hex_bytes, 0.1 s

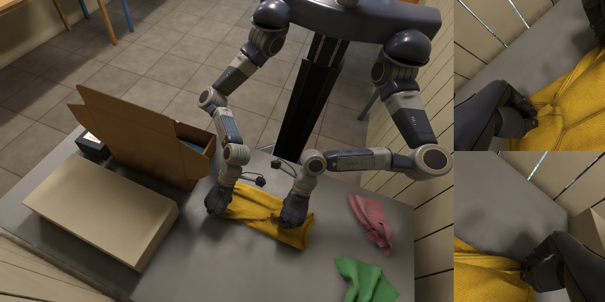R 11 839 339, 0 100 1, -48 1 -88, 0, tips 15 38 125, 22 51 126, 6 49 125, -13 47 121, -28 49 109. L 221 823 313, 0 100 0, 39 0 92, 0, tips 15 -40 125, 21 -53 126, 3 -50 125, -12 -47 122, -27 -49 110. Base. Camera 1642, 3 81 59, 100 -4 0

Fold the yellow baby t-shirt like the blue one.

800800800800800800FFF800800800800800800800800800800800800800800800801805808800800800FFF800800800800800800800800800800800800800800800800800800
